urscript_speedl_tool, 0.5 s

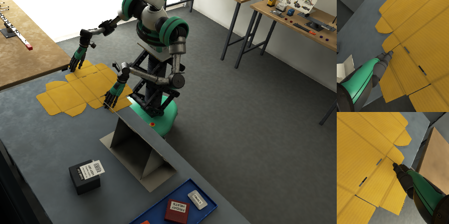R -424 1233 1652, 26 94 22, -70 34 -63, 29, tips 55 104 74, 27 143 96, 4 151 104, -17 145 97, -40 123 85. L -159 1235 1348, 25 94 21, 70 -33 63, 29, tips 56 -104 74, 27 -144 97, 4 -152 103, -18 -147 95, -40 -121 88. Base. Camera 2059, 9 70 71, 99 -12 0

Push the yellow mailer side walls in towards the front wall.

speedl(in_tool([-0.033, 0.007, -0.058, -0.23, -0.07, -0.21]), a=5) # right
rq_move(187) # right
set_thumb([0.000, 0.000, 0.000]) # right
set_index([0.000, 0.000, 0.000]) # right
set_middle([-0.001, 0.008, -0.005]) # right
set_ring([0.000, 0.000, 0.000]) # right
set_little([0.000, 0.000, 0.000]) # right
speedl(in_tool([0.054, 0.046, -0.054, 0.29, -0.05, 0.14]), a=5) # left
rq_move(191) # left
set_thumb([0.000, 0.000, 0.000]) # left
set_index([0.000, 0.000, 0.000]) # left
set_middle([0.002, -0.006, -0.005]) # left
set_ring([0.000, 0.000, 0.000]) # left
set_little([0.000, 0.000, 0.000]) # left
set_base([0.000, 0.000, 0.000])
